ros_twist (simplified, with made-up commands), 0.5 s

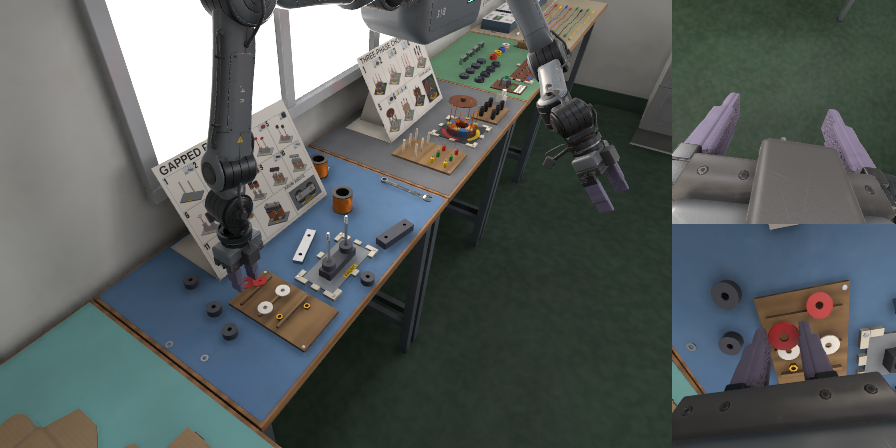R 59 -689 74, 0 -1 -100, -14 99 -1, 33. L 563 0 175, 71 0 -71, 0 -100 0, 94. Base. Camera 647 -1016 799, -52 54 -66, 73 68 -1

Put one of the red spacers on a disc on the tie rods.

right_twist: {linear: {x: 0.045, y: 0.169, z: 0.122}, angular: {x: 0.01, y: 0.01, z: -0.35}}
right_gripper: {position: 0.031}
left_twist: {linear: {x: 0.000, y: 0.000, z: 0.000}, angular: {x: 0.00, y: 0.00, z: 0.00}}
left_gripper: {position: 0.094}
cmd_vel: {linear: {x: 0.000, y: 0.000}, angular: {z: 0.000}}
